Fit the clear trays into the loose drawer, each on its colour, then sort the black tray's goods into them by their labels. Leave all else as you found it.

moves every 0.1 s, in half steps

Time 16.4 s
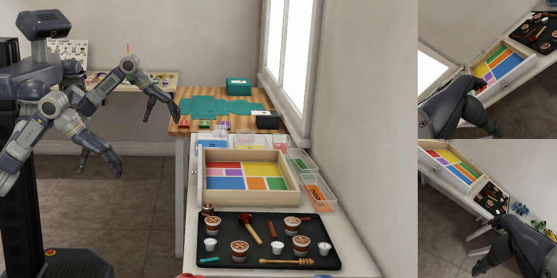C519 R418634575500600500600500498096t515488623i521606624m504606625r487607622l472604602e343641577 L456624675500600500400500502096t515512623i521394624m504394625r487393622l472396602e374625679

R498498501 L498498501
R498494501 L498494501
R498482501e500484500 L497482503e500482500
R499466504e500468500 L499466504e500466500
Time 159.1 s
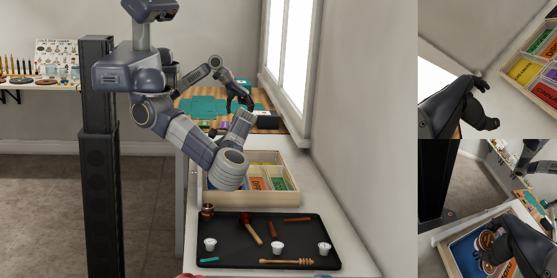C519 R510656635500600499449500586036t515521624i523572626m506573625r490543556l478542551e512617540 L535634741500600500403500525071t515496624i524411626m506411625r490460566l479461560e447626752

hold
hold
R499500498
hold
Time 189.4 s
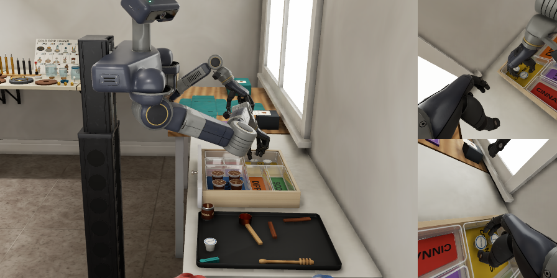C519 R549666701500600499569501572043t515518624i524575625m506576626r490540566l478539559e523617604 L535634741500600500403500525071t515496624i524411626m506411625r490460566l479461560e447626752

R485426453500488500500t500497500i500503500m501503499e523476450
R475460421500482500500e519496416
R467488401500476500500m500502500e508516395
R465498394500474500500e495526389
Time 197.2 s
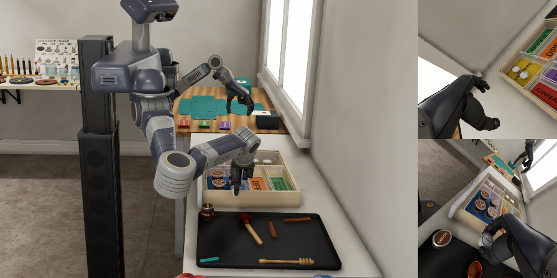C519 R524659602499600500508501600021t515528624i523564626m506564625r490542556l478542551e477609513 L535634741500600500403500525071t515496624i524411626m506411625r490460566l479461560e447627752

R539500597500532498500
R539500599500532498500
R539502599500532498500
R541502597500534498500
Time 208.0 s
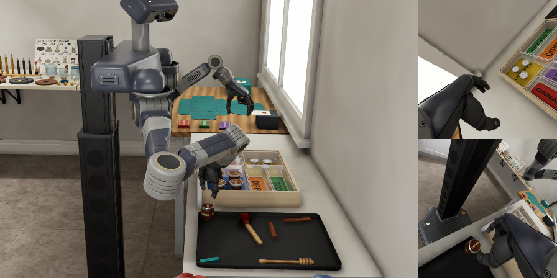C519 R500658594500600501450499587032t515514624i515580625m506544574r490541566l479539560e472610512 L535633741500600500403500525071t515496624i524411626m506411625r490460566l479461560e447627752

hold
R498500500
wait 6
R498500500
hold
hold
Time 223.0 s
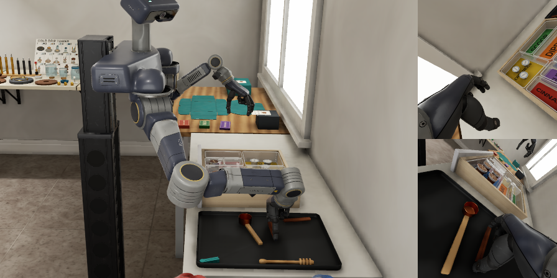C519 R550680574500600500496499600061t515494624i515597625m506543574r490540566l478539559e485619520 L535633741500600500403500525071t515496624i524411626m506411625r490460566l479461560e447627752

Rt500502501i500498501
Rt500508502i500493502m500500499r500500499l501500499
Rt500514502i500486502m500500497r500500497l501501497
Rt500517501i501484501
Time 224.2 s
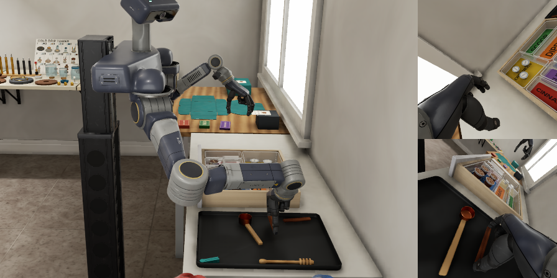C519 R550673575499600500497500600059t515496625i515595626m506543565r490541558l478541552e485617519 L535633741500600500403500525071t515496624i524411626m506411625r490460566l479461560e447627752

R488420540500514500500m500501498r500501498l500501499
R481436565500520500500
R478460587500526500500
R475480599500530500500m500501499r500502499e516490504
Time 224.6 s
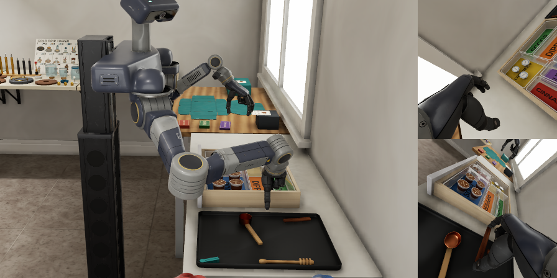C519 R547661588500600500511500599059t515496625i515595626m506544563r490542556l478542551e485612517 L535633741500600500403500525071t515496624i524411626m506411625r490460566l479461560e447627752

R473494600500532500500e523488506
R473500600500534498500e534490513
R472500602500534498500e548492522
R472498602502534500500e559498536
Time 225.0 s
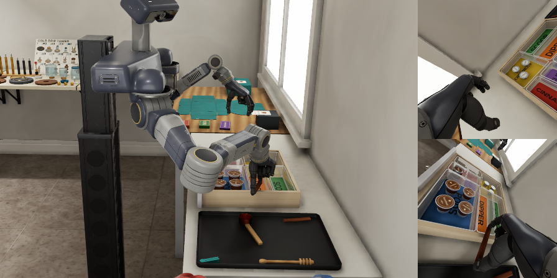C519 R540660614500600499538501592060t515496625i515595626m506545563r490543556l478542551e493609520 L535633741500600500403500525071t515496624i524411626m506411625r490460566l479461560e447627752

R473498600502534500500
R473498600502534500500
R473500600500534500500
R474500601500534498500
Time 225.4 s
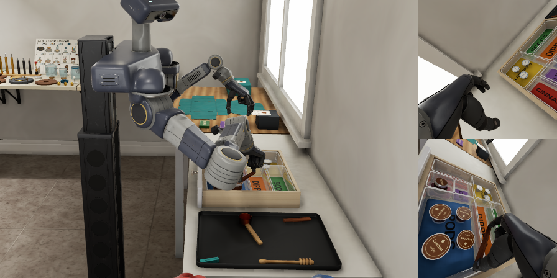C519 R535660633500600499557501582060t515496625i515595626m506545563r490543556l478542551e509613534 L535633741500600500403500525071t515496624i524411626m506411625r490460566l479461560e447627752

R474498601500534498500e567532612
R474498601500534500500e560526620
R474498601500532500500e549518632
R473500600500532498500e537510637
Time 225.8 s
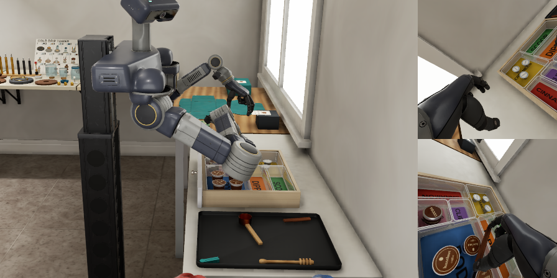C519 R530660659500600499578501563060t515496625i515595626m506545563r490543556l478542551e522619562 L535634741500600500403500525071t515496624i524411626m506411625r490460566l479461560e447626752

R471500600500532498500e522508640
R471498600502532500500e508504640
R473498600502532500500e494498639
R473498600500532498500e482490636
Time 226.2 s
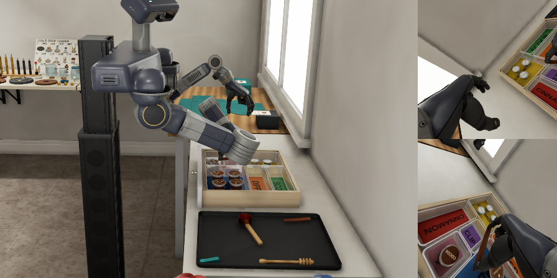C519 R524660682499600499591501541060t515496625i515595626m506545563r490543556l478542551e524620592 L535634741500600500403500525071t515496624i524411626m506411625r490460566l479461560e447627752

R471498600500532498500e471484633
R471498600500532498500e457482627
R472500594500530500500e448480617
R478510571502522500500e454486585
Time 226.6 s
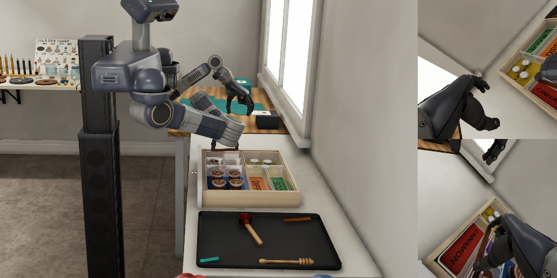C519 R519661701499600499598501521060t515496625i515595626m506545563r490543556l478542551e516616621 L535634741500600500403500525071t515496624i524411626m506411625r490460566l479461560e447626752

R487516544502514499500
R493512519
hold
R498500500
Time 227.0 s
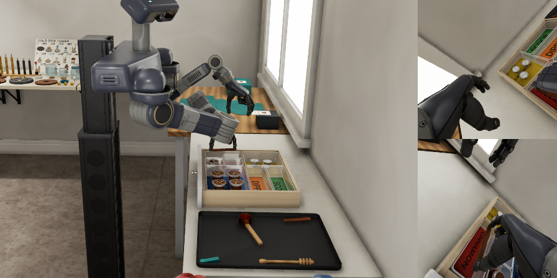C519 R517663707500600499599500515060t515496625i515595626m506545563r490543556l478542551e511615627 L535634741500600500403500525071t515496624i524411626m506411625r490460566l479461560e447626752

R498500500500500500500
hold
hold
hold
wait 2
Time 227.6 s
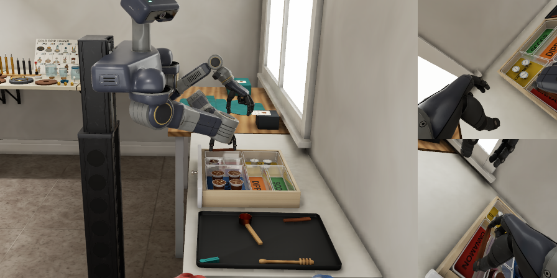C519 R517663708500600499599500515060t515496625i515595626m506545563r490543556l478542551e511615628 L535634741500600500403500525071t515496624i524411626m506411625r490460566l479461560e447627752

hold
R499498496
hold
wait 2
R498518500
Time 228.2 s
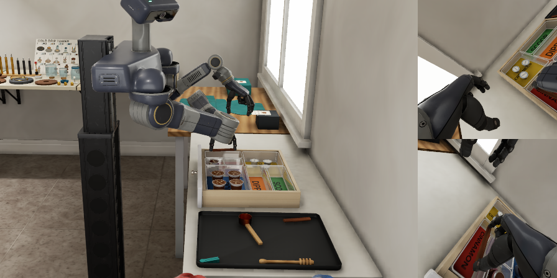C519 R517663707500600499599500515060t515496625i515595626m506545563r490543556l478542551e511615627 L535634741500600500403500525071t515496624i524411626m506411625r490460566l479461560e447627752

R498538501502500499500
R498550500
R499550498
R499542498
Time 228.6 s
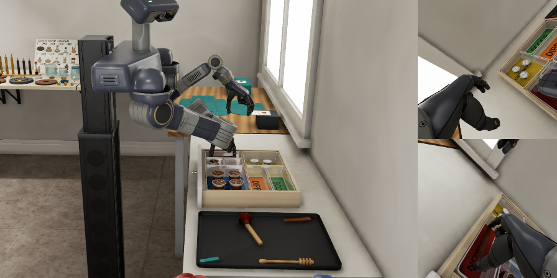C519 R517672708500600500599500515060t515496625i515595626m506545563r490543556l478542551e509620627 L535634741500600500403500525071t515496624i524411626m506411625r490460566l479461560e447627752

R498530500
R500516498
hold
hold
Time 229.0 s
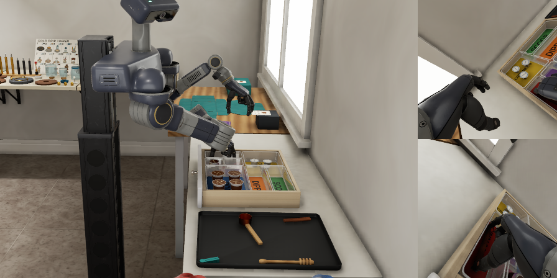C519 R518678708500600500599500515060t515496625i515595626m506545563r490543556l478542551e508622626 L535634741500600500403500525071t515496624i524411626m506411625r490460566l479461560e447626752

hold
hold
Rt501509501i500492501
Rt500501500i500499500
Rt500499500i500501500
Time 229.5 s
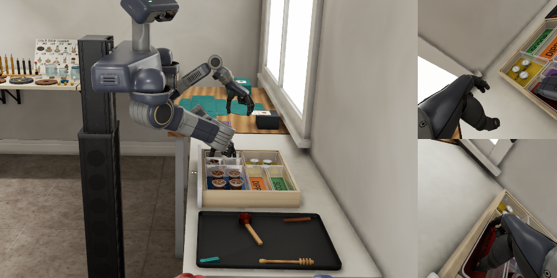C519 R518678708500600500599500515061t515495624i515597625m506545563r490543556l478542551e508622626 L535634741500600500403500525071t515496624i524411626m506411625r490460566l479461560e447627752

Rt500498500i500502500
Rt500497500i500503501
Rt500495499i500506499m500499502r500499502l500499501
Rm500498506r500498504l501498503
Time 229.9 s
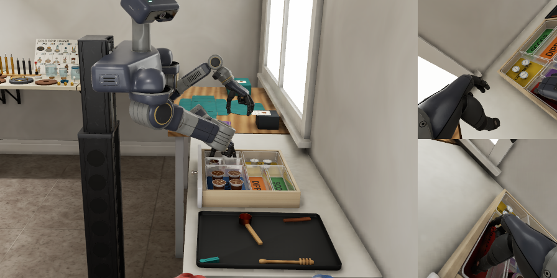C519 R518678708500600500599500515067t515491624i515601625m506545563r490543556l478541551e508622626 L535634741500600500403500525071t515496624i524411626m506411625r490460566l479461560e447627752

Rm500498507r500496505l501497504
Rt499500500m500499507r500498506l501499505
Rt500501500m500500505
Rm500501504r500501503l500500503
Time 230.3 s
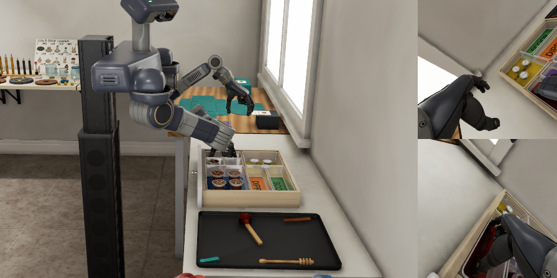C519 R518678708500600500599500515068t515490624i515603624m506543572r490540563l479539557e508622626 L535634741500600500403500525071t515496624i524411626m506411625r490460566l479461560e447627752

Rr500500502
Rr500500502l500500502
hold
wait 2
R498474500t500499500i500501500
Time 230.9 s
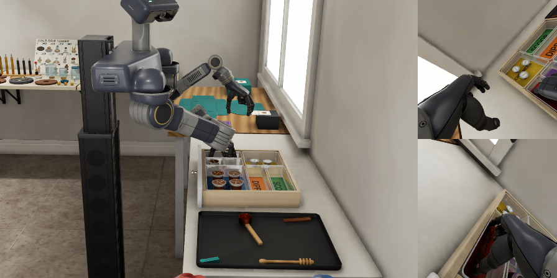C519 R517677708500600500599500515069t515490623i515604624m506544574r490540565l479539560e508622626 L535634741500600500403500525071t515496624i524411626m506411625r490460566l479461560e447627752

R499448496e514474503
R507426481e528468488
R517420459e536474472
R529440433e543490445
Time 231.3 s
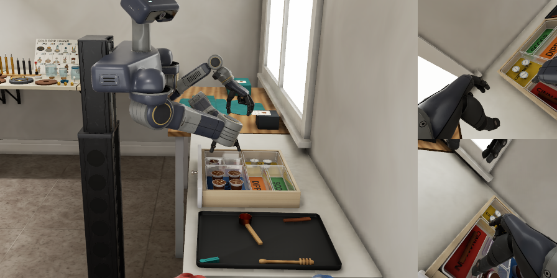C519 R520662702501600501599499515070t515489623i515605624m506544574r490540565l479539560e514616623 L535634741500600500403500525071t515496624i524411626m506411625r490460566l479461560e447627752

R541470411e545504421
R546490400e540514407
R546498400e531516403
R543502402500498502500e523514401
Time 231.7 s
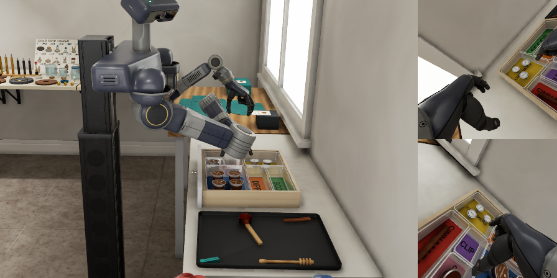C519 R529660683500600501599500515070t515489623i515605624m506544574r490540565l479539560e522619603 L535634741500600500403500525071t515496624i524411626m506411625r490460566l479461560e447627752

R545500402e515512399
R546500400e507510399
R546498400498500500500e501506397
R546498400e493504397
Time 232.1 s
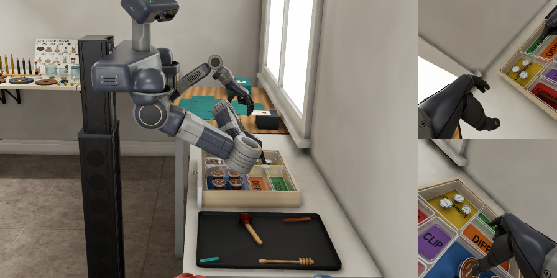C519 R541660658500600500599500516070t515489623i515604624m506544574r490540565l479539560e524621579 L535634741500600500403500525071t515496624i524411626m506411625r490460566l479461560e447627752

R545500402e485502397
R543500402500498500500e476500399
R544498400e469498401
R546498400e463496408
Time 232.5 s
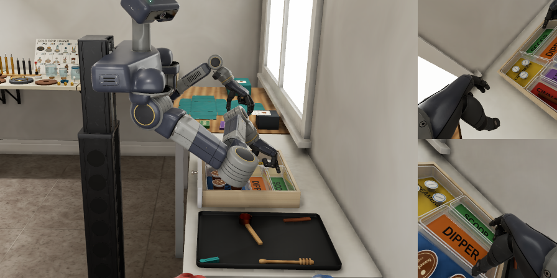C519 R552660637500600500599500517070t515489623i515604624m506544574r490540565l479539560e519621557 L535634741500600500403500525071t515496624i524411626m506411625r490460566l479461560e447627752

R548498401e459494415
R546500400e454494420
R546500400e452492428
R546498400500498500500e452490438
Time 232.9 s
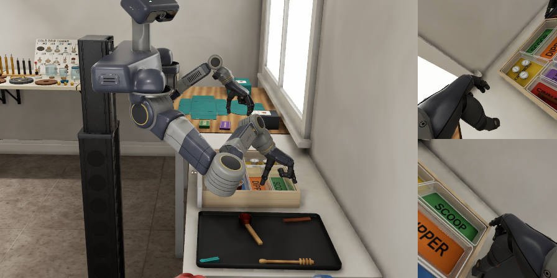C519 R561660618500600500599500517070t515489623i515604624m506544574r490540565l479539560e509620539 L535634741500600500403500525071t515496624i524411626m506411625r490460566l479461560e447627752

R546498400e452490445
R545502402e456490454
R542508407e460492463
R529522435
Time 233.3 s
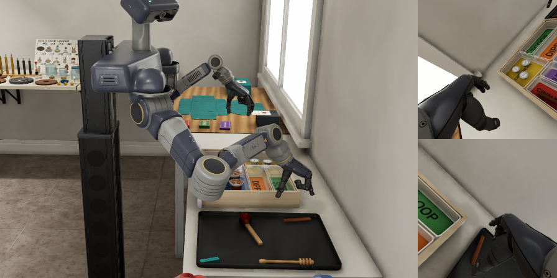C519 R572661594499600500598501517070t515489623i515604624m506544574r490540565l479539560e499618528 L535633741500600500403500525071t515496624i524411626m506411625r490460566l479461560e447627752

R515536467
R503528486
hold
R498500500
hold
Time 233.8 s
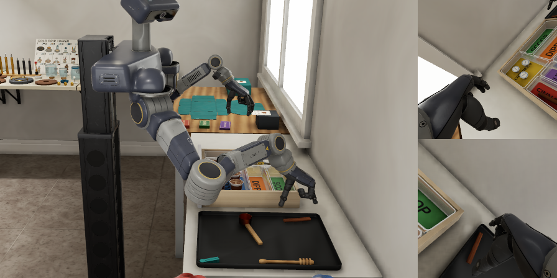C519 R573666592499600500598500517070t515489623i515604624m506544574r490540565l479539560e496620527 L535633741500600500403500525071t515496624i524411626m506411625r490460566l479461560e447626752

hold
hold
hold
R498498501
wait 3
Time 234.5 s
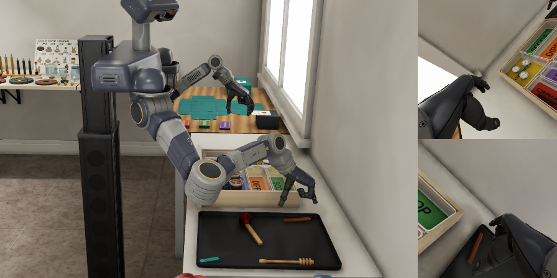C519 R573666592500600500598500517070t515489623i515604624m506544574r490540565l479539560e496620527 L535633741500600500403500525071t515496624i524411626m506411625r490460566l479461560e447626752

R499516498
R499534496499502498500
R497546495
R497550497e492520506
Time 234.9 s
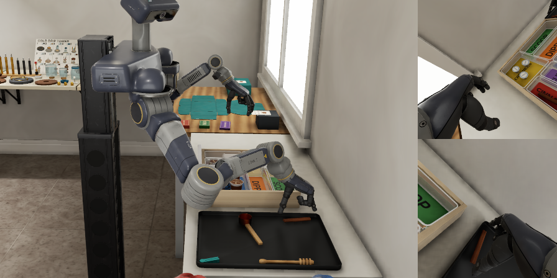C519 R573674591500600500599500517070t515489623i515604624m506544574r490540565l479539560e494624528 L535634741500600500403500525071t515496624i524411626m506411625r490460566l479461560e447626752

R499542498
R498530500
R498516500
hold
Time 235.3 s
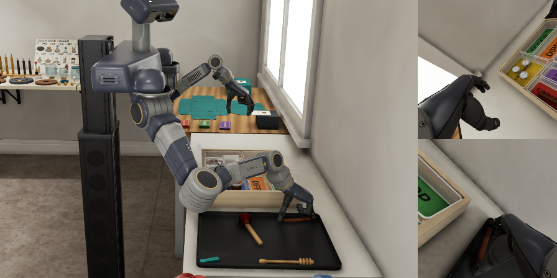C519 R573680591500600500599500517070t515489623i515604624m506544574r490540565l479539560e493627529 L535633741500600500403500525071t515496624i524411626m506411625r490460566l479461560e447627752

hold
Rt500503501i500496501
Rt500511501i500489501
Rt500506502i500495502
Rt500510502i500491502m500500497r500500498l500500498
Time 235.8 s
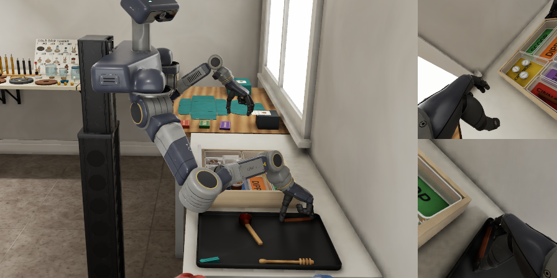C519 R573680591500600500599500517062t515495625i515599626m506544574r490540565l479539560e493627529 L535633741500600500403500525071t515496624i524411626m506411625r490460566l479461560e447627752

Rt500514502i501485502r500500497l501500497
Rt500515502m500500497
Rt500517502i500489501m500500497r500500497l501501497
Ri500491501m500500497r500500497
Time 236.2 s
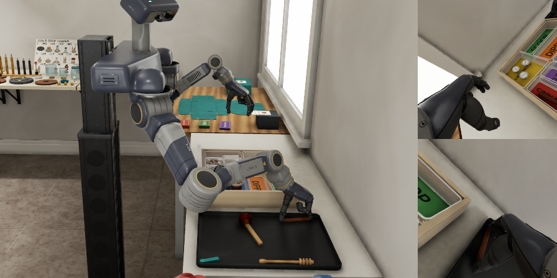C519 R573679591501600500599499517060t515493624i515594627m506544569r491540562l479540556e493627529 L535633741500600500403500525071t515496624i524411626m506411625r490460566l479461560e447627752

Rt501517502m500500497l500500498
Rm500500497r499500497l500500498
hold
R499500498m500500497r500501497l500501498
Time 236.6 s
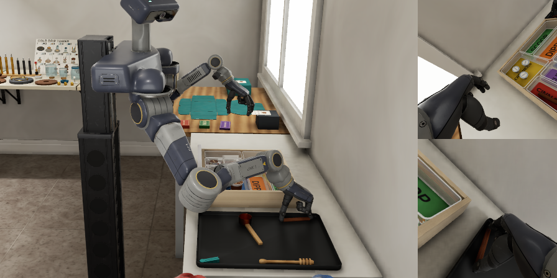C519 R573679591501600500599499517060t515493624i515594627m506544566r490540559l479540553e493627529 L535634741500600500403500525071t515496624i524411626m506411625r490460566l479461560e447627752

R498480500
R495456503
R487436517i500493500m500501498r499501499l500501499e522470495
R480422536i500500499l500501499e532466502
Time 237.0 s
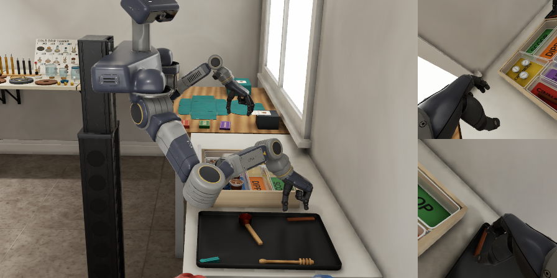C519 R572668594501600500599499516038t516509626i515580629m506545563r490541557l478541552e495623528 L535634741500600500403500525071t515496624i524411626m506411625r490460566l479461560e447627752

R468434560i500502499r500501499l500501499e539478516
R468462562t499490498i499516497m500499512r500499510l501497508e535490523
R481486532t499504498i499500497l501497508
Rt499498498i499503498
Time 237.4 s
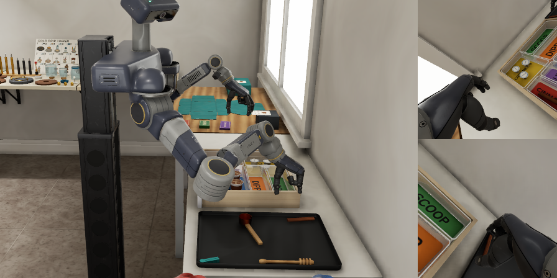C519 R567661604501600499599499516043t515506625i515585628m506543572r490540564l479539558e502620531 L535634741500600500403500525071t515496624i524411626m506411625r490460566l479461560e447626752

Rt500493499i500509497m500500502r500500502
R501498494t500484499i500518498
R508498484t500483499i501518498
R518500469500498500500
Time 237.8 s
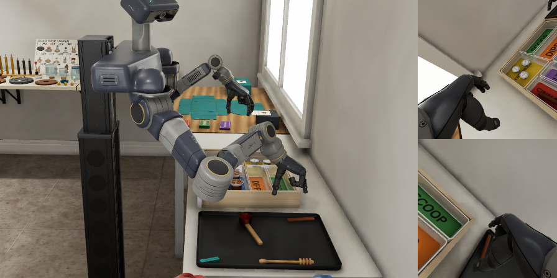C519 R569661601500600500599500517067t515491624i515602625m506543574r490540566l479539559e501620530 L535634741500600500403500525071t515496624i524411626m506411625r490460566l479461560e447627752

R529504452500496500500
R532510448502496500500
R521520464
R508524484
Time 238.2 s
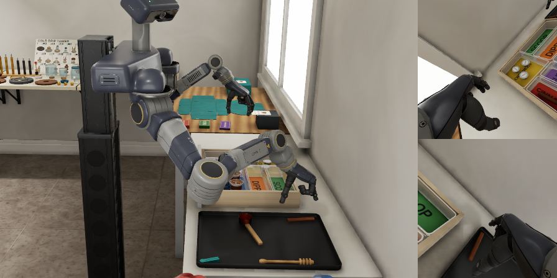C519 R574665593500600500598500519070t515489623i515604624m506543574r490540566l479539559e497620528 L535633741500600500403500525071t515496624i524411626m506411625r490460566l479461560e447627752

R501516494e498500500
hold
hold
hold
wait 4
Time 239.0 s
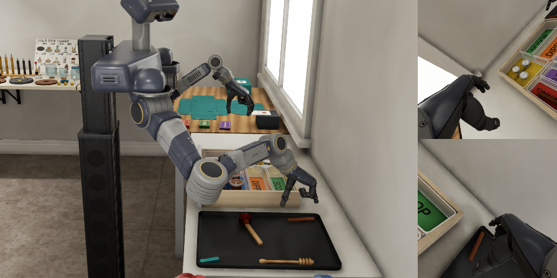C519 R574666593500600500598500519070t515489623i515604624m506543574r490540566l479539559e497620527 L535633741500600500403500525071t515496624i524411626m506411625r490460566l479461560e447626752

R501516496500504500500
R501534494500508500500
R501546496500508500500
R499548498
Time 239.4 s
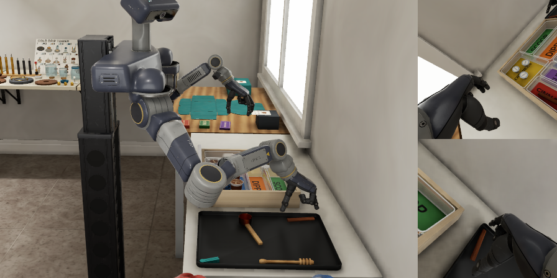C519 R575671592500600500599500515070t515489623i515604624m506543574r490540566l479539559e496624529 L535633741500600500403500525071t515496624i524411626m506411625r490460566l479461560e447626752

R498542500
R498530500
R498516500
Re504498501
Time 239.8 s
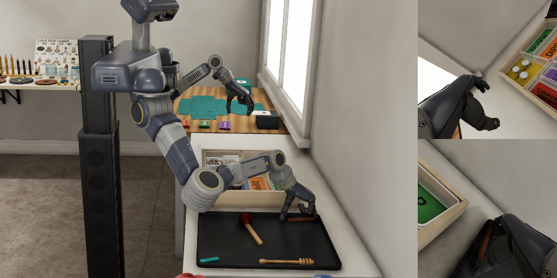C519 R575680592500600500599500514070t515489623i515604624m506543574r490540566l479539559e494627530 L535633741500600500403500525071t515496624i524411626m506411625r490460566l479461560e447626752

hold
Rt500507501i499493501
Rt500508501i499492501
Rt500507501i500493501
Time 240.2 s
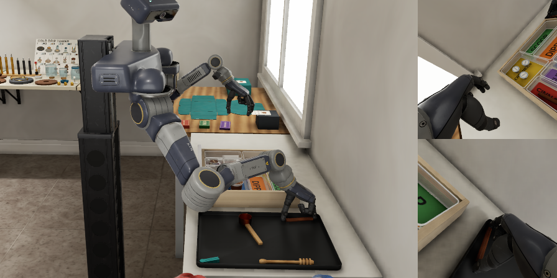C519 R575680592500600500599500514063t515493624i515599625m506543574r490540566l479539559e495627530 L535633741500600500403500525071t515496624i524411626m506411625r490460566l479461560e447627752

Rt500501500i500499500
Rt500506501i500494501m500500499r500500499
Rt500512502i500488502m500500497r500500497l500500498
Rt500516502i501484502l501500497
Rm500500497r500500497
